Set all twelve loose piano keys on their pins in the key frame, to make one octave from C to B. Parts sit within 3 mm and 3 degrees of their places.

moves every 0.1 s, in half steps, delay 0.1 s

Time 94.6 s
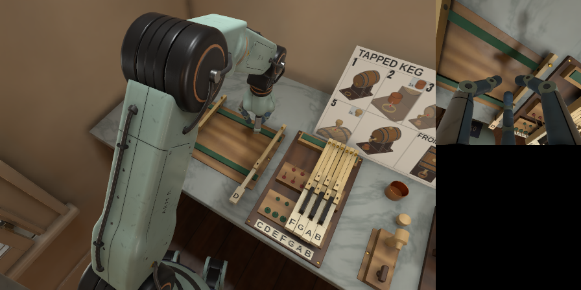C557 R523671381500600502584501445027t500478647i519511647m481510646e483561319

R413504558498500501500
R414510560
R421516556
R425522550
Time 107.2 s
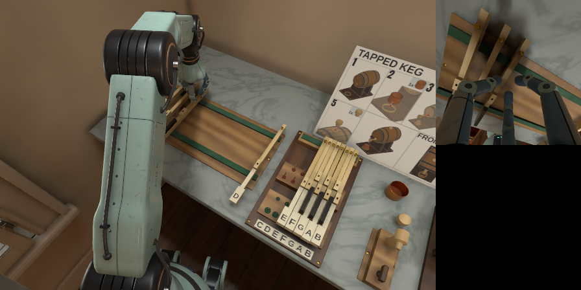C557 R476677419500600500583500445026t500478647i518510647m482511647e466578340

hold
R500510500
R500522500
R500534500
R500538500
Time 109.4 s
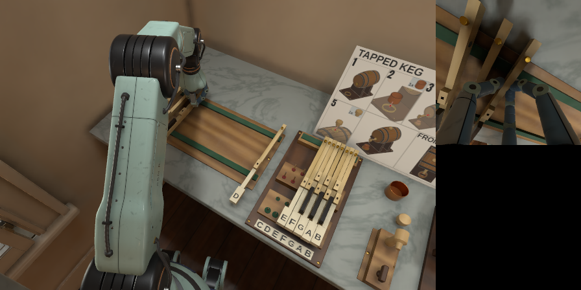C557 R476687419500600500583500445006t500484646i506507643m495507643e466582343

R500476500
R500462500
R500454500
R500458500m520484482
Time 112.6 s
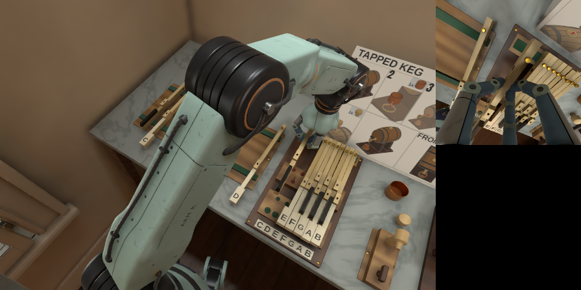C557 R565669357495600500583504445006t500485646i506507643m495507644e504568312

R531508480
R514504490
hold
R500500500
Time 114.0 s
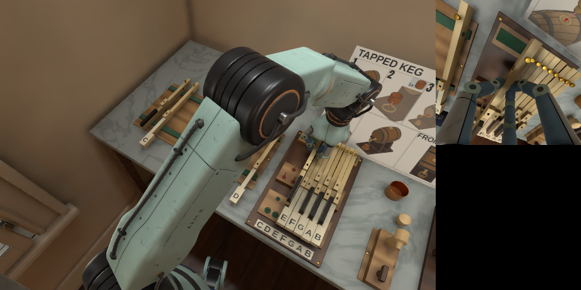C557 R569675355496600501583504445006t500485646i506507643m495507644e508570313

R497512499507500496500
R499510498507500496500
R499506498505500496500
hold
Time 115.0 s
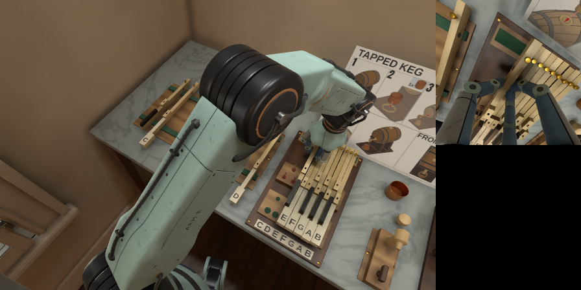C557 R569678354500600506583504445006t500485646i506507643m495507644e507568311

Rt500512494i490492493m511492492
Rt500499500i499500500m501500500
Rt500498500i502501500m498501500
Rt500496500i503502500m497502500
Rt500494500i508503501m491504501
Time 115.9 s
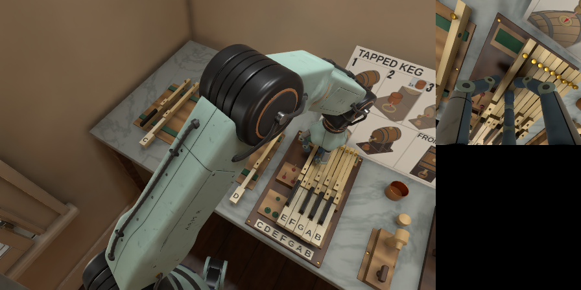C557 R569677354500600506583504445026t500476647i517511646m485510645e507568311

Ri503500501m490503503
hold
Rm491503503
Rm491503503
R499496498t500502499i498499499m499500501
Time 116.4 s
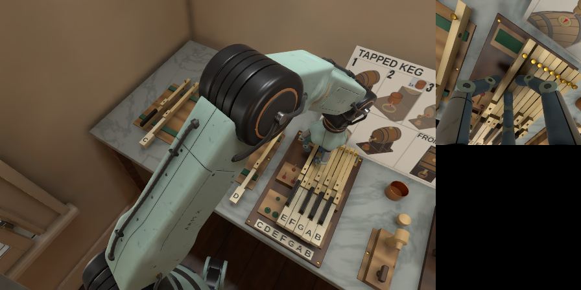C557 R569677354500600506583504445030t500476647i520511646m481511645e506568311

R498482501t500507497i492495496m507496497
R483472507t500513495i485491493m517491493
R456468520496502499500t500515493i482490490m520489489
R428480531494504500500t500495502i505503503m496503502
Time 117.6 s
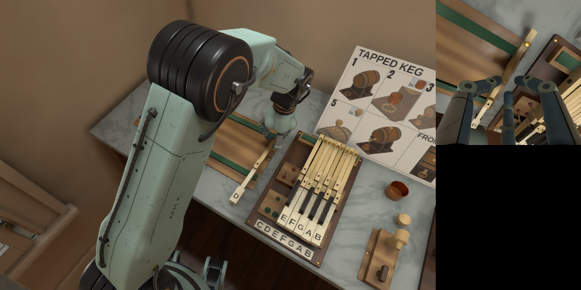C557 R539677367500600500582500442026t500478646i518510646m482511647e491562316

hold
hold
hold
R500510500
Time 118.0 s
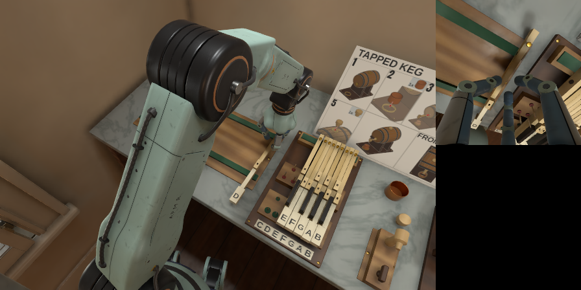C557 R539677367500600501582500442026t500478646i518510646m481511647e491562316

R502522499498500501500
R502532499
R502538499
R500532500
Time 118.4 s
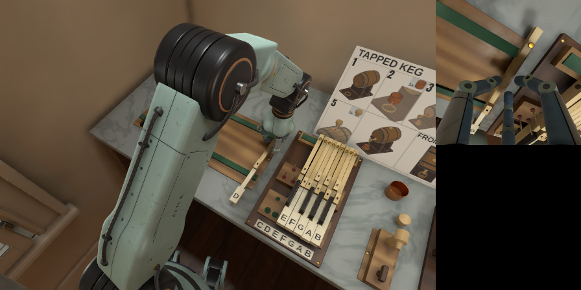C557 R540683367500600500582500442027t500478646i518510646m481511647e493565319

R500524500
hold
hold
R500500500t500505500i496498500m504497500
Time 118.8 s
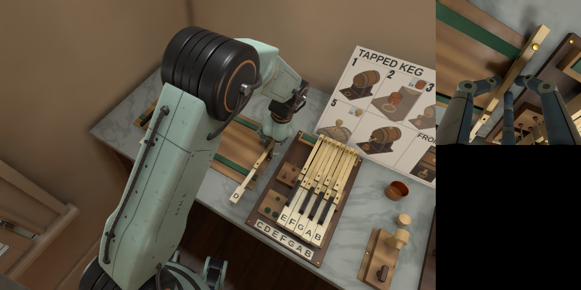C557 R540686367500600500582500442027t500478646i518510646m481511647e494567320

hold
Rm504497500
Rt500505500i496498500m505498500
Rt500499500i496497500m501500500
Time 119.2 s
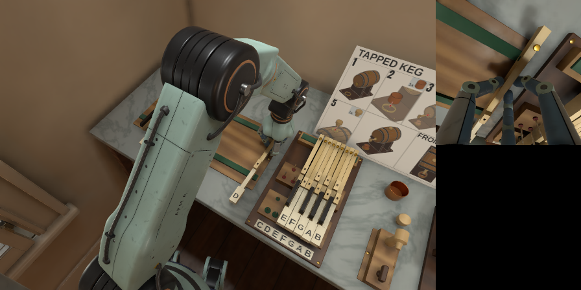C557 R540686367500600500582500442018t500483647i515509647m485508647e494567320

Ri496497500
Rt500506497i494496496m507495496
Rt500517492i484490488m519489488
Rt500525486i475485479m528484479
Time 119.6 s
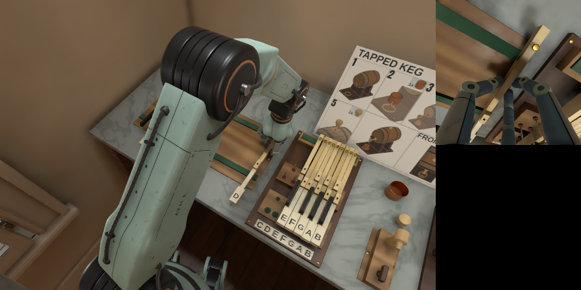C557 R540686367500600500582500442010t500483646i509507644m491507645e494567320

Rt500526484i477483480m525484480
Ri479484482m519483483
Rt500524486m521484482
R500498500
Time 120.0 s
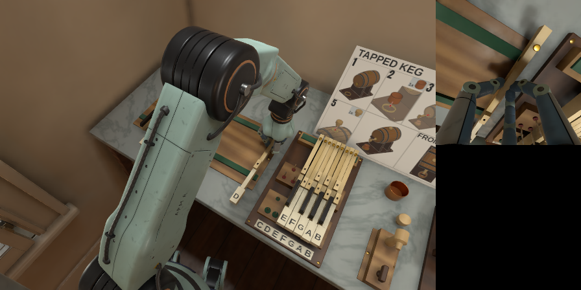C557 R540686367500600500582500442006t500485646i506507642m495507643e494567320

R500490500i480484483
R500478500
R500462500
R499452498
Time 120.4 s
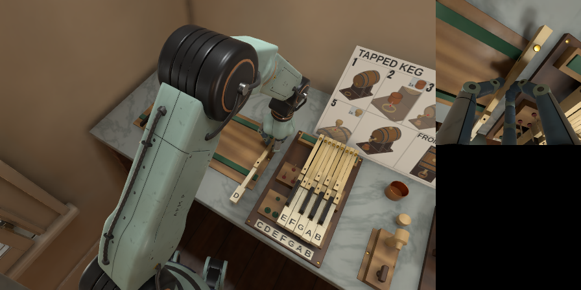C557 R540682367500600500582500442006t500485646i506507642m495507643e493565318

R500458500
R500470500
R500486500
hold
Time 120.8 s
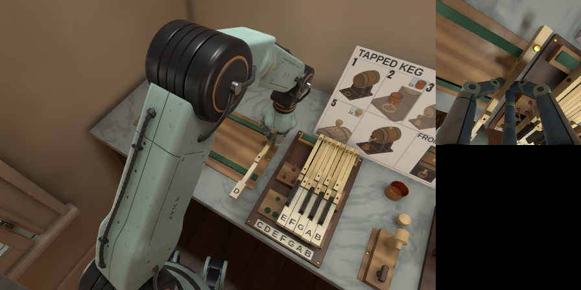C557 R540675367500600500582500442006t500485646i506507642m495507643e491562316

hold
R502488499
R508474498
R525468486501498502500
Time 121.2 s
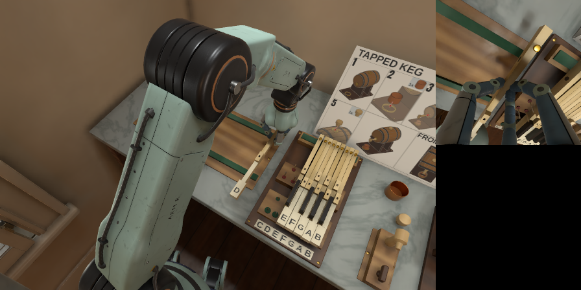C557 R541672367500600500582500442006t500485646i506507642m495507643e490561315

R544468474499498504500
R566480463499496504500
R578496455500496506500
R575506458
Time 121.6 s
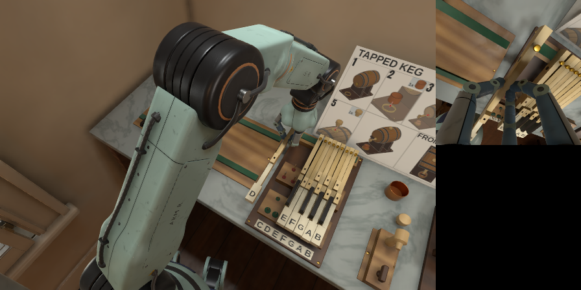C557 R553668359496600500583503444006t500485646i506507642m495507643e497562312

R566510463499498503500
R546510473
R528508483
R514504491
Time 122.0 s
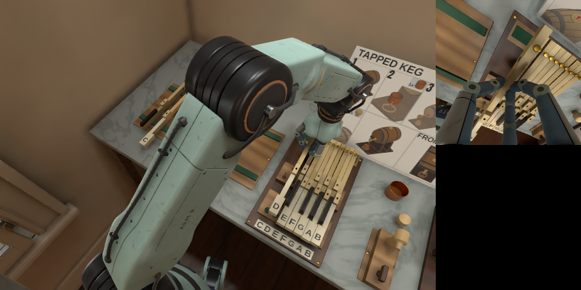C557 R564670353495600499584504445006t500485646i506507642m495507643e503565311

hold
hold
hold
hold
R499502503
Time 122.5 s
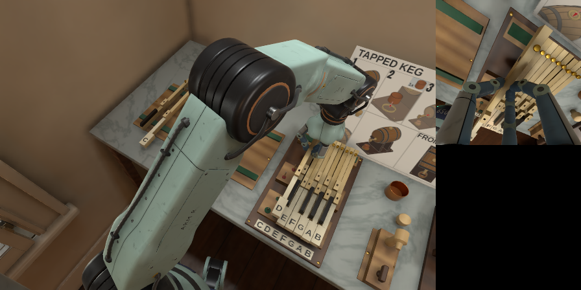C557 R564670353495600499584504445006t500485646i506507642m495507643e503566311

R499506503
R499508503
R498510501
R500512500
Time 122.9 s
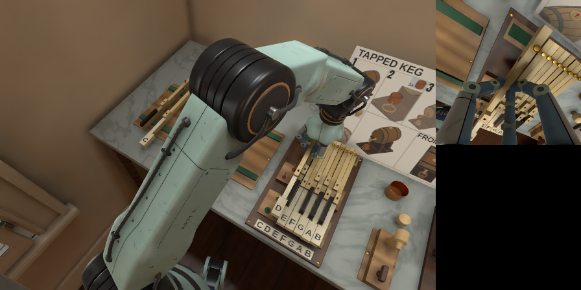C557 R564672353495600499584504445006t500485646i506507642m495507643e504566311

R500514500
R499514498504500499500
R499512498505500496500
R499510498507500496500
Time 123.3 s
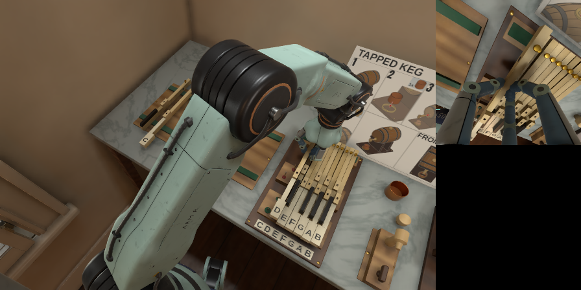C557 R564675353496600501584504445006t500485646i506507642m495507643e504566311

R497510499507500496500
R499510498505500496500
R500510500503500497500
hold
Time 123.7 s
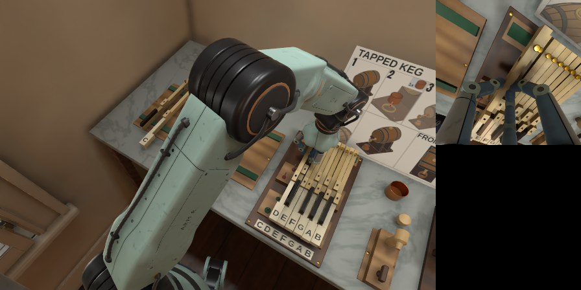C557 R564677353499600505584504445006t500485646i506507642m495507643e503566311

R500502500
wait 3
Rt500513494i489491493m511491492
Rt500499500i499500500m501500500
Rt500498500i502501500m498501500
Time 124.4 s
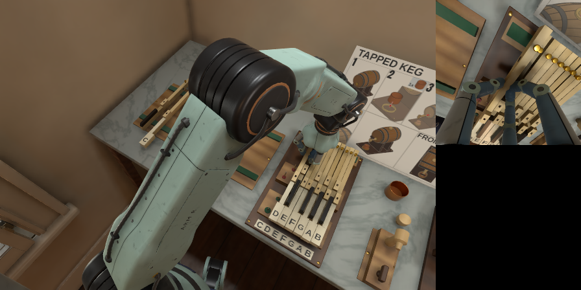C557 R564678353499600505584503445006t500485646i506507643m495507643e503566311

Rt500496500i503502500m497502500
Rt500494500i507503501m492504501
Rt500493500i509503502m490503502
Rt500497500i510502502m490503502
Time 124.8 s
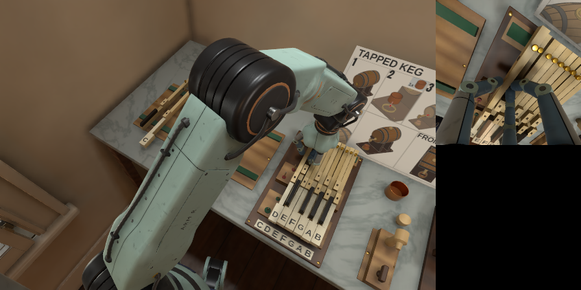C557 R564678353499600505584503445014t500480646i509509643m491509644e503566311

Ri507501502m492501502
Rt500501500i505501502m492501502
Rm493501502
Rm493502503
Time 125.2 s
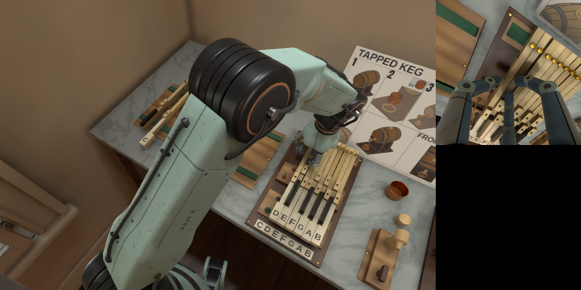C557 R564677353499600505584503445027t500477646i518511646m483511645e503565311

Ri502501501m493502503
hold
R500496500t500502499i498498499m500500501
R498480501t500507497i491495496m507496497
R485468511t500511496i485491493m515492493
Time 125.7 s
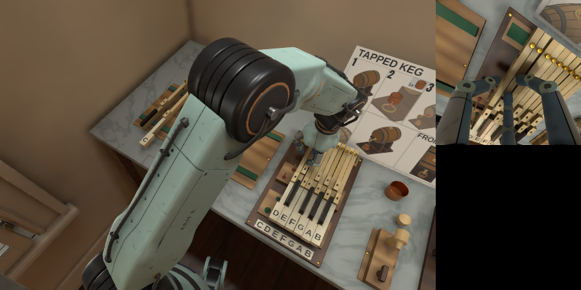C557 R564677353499600505584503445030t500477646i520512647m479511647e503565310

R457466530t500512495i485491492m516491491
R433478548t500495503i505503503m496503503
R418490559498502501500t500492504i511506505
R413498563
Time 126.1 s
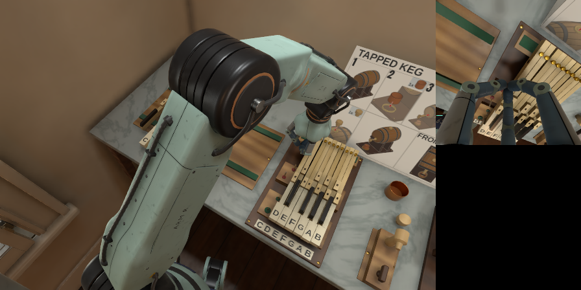C557 R553671360500600505584503445010t500484644i510506643m490506643e495561312

R411500565498500501500i506503502m495503502
R409500566
R411502565498500501500
R411502563
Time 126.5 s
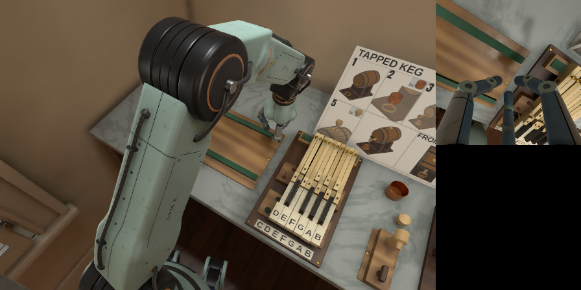C557 R536671373500600504583502445026t500479647i518510646m482510647e488560315

R409502566
R411500563500502500500
R411500563
R411502565498500501500
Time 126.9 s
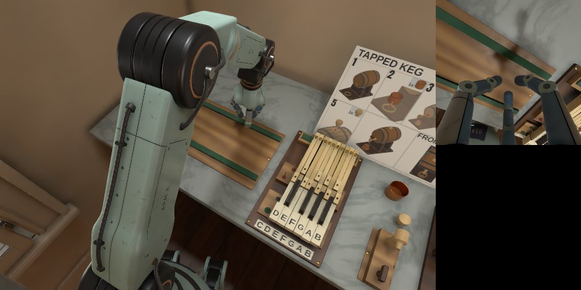C557 R517671387500600503583501444026t500479647i519510646m482511647e481562321

R413502564
R411502563
R409502564500500500500
R411500565
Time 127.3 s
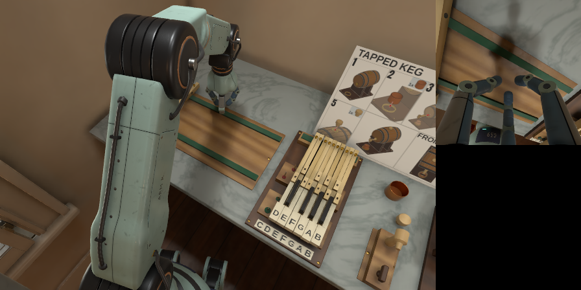C557 R495671403500600501583501444026t500479647i519510646m482511647e472567330

R411500565498502501500
R411504565
R409510566
R414516562
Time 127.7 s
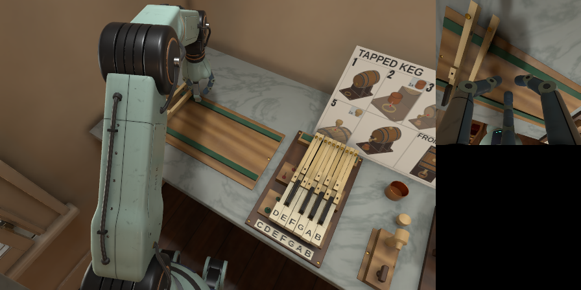C557 R478672416500600500582500443026t500479647i519510646m482511647e466574337

R422522558
R437522547
R457518530
R476510516
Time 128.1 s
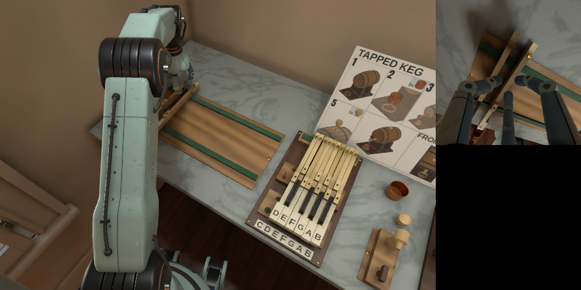C557 R460676429500600500582500443026t500479647i519510646m482511647e458587346

R490504507
hold
hold
hold
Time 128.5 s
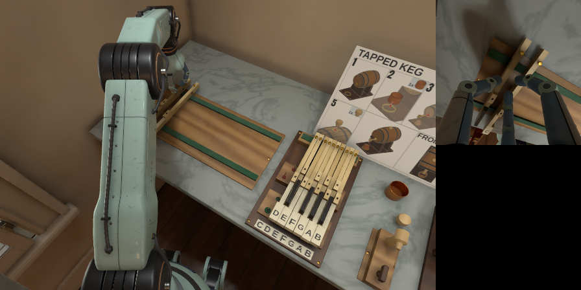C557 R458677430500600500582500443026t500479647i519510646m482511647e458588347

hold
R500510500
R501522502
R501534502
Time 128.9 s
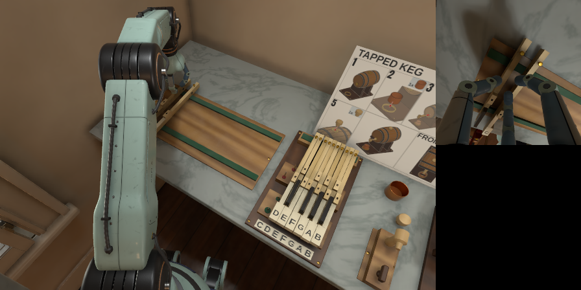C557 R458679430500600500582500443026t500479647i519510646m482511647e458589347

R499538503
R498534501
R500524500
R500512500
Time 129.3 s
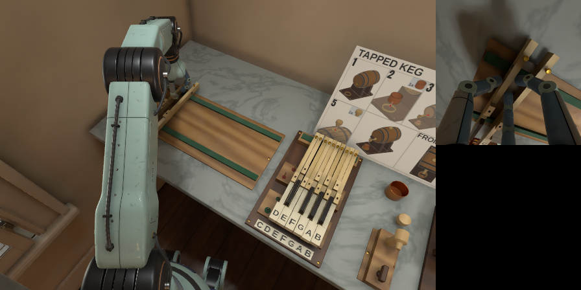C557 R458686430500600500582500443026t500479647i519510646m482511647e458592349

hold
hold
Rt500505500i492496500m504497500
hold
Rt500505500i496498500m505497500
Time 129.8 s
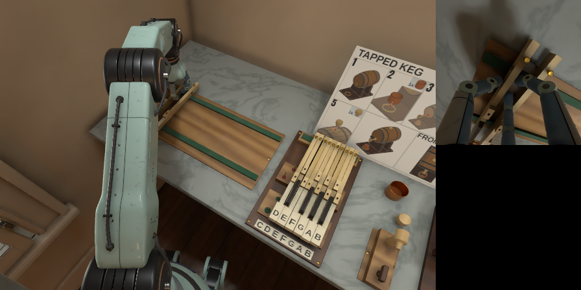C557 R458687431500600500582500443022t500481647i516509647m483510647e458593349

Rt500501500m505497500
Rt500505498i495496497m506497497
Rt500514493i482489490m516490490
Rt500523487i473484480m525485481
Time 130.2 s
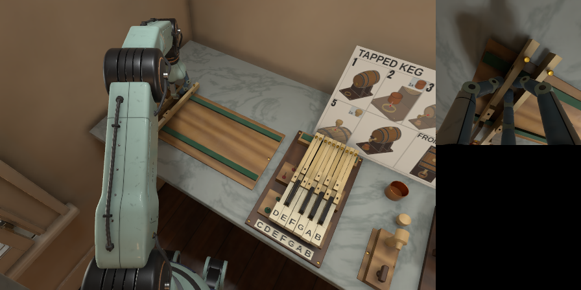C557 R458687430500600500582500443012t500483647i510507645m490507645e458593349

Rt500525485i473483478m526484479
Rt500526485i479484482m521484482
Rt500525485i478484481m522484481
R500496500
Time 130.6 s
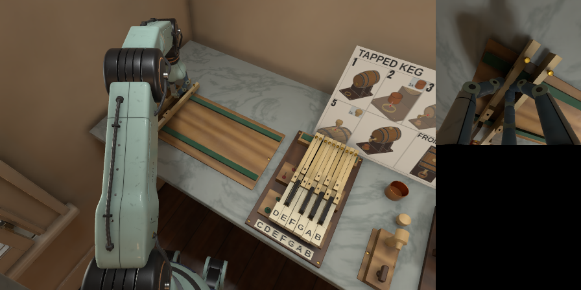C557 R458687430500600500582500443006t500484646i505507643m494507643e458593349

R500484500
R500468500
R500456500t500524486
R500454500
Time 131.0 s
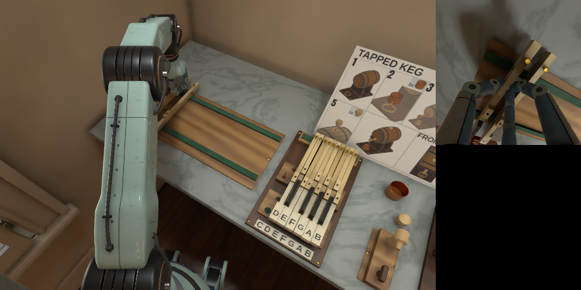C557 R458681430500600500582500443006t500484646i504507643m494507643e458590348

R500464500
R500478500
hold
hold
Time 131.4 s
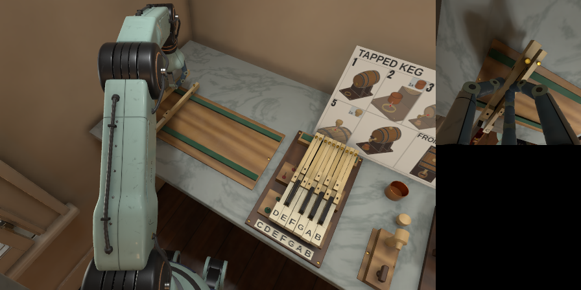C557 R458675431500600500582500443006t500484646i504507643m494507643e458588347

hold
R504484499
R508470493
R531464478
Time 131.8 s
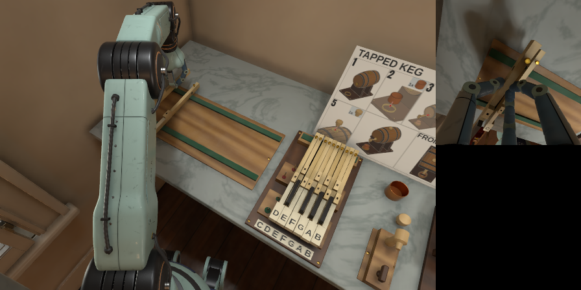C557 R459673430500600500582500443006t500484646i504507643m494507643e458588346

R555468462498498501500
R576480449
R585494444
R591498441501500502500
